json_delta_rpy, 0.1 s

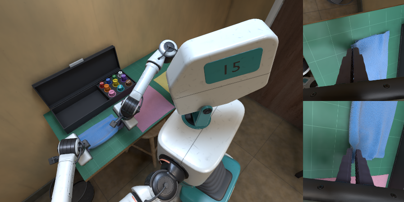R 414 85 813, 36 5 -93, 92 -19 35, 9. L 451 286 812, 31 -19 -93, 92 -19 34, 3. Base. Camera -20 366 1646, 38 -48 -79, -80 -60 -2

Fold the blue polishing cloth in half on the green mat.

{"right": {"position": {"x": -4.0, "y": 1.0, "z": -3.5}, "rotation": {"roll": -0.1, "pitch": -0.6, "yaw": 0.0}, "grip": 0.03}, "left": {"position": {"x": -3.8, "y": 1.0, "z": -3.4}, "rotation": {"roll": -0.1, "pitch": -0.5, "yaw": 0.0}}}
